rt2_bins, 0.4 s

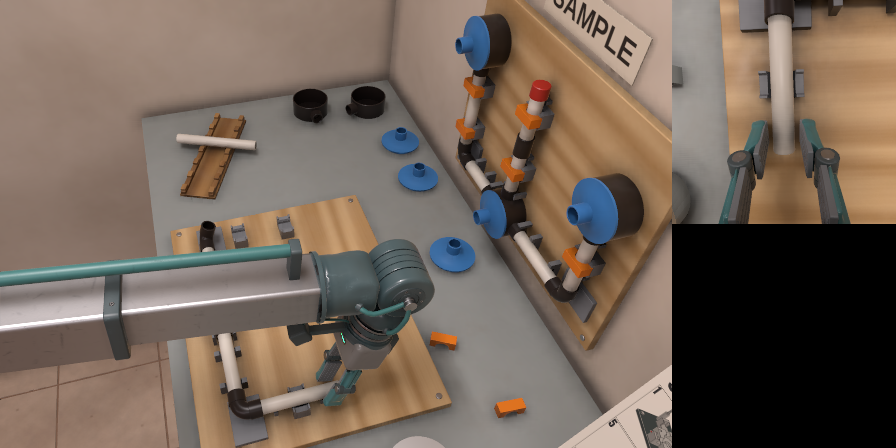R 802 -53 897, -37 -1 -93, 0 100 -1, 28. Base. Camera 682 -455 1662, 20 66 -72, 96 -28 1

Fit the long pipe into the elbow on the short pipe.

0 123 168 148 128 128 121 180 128 128 128
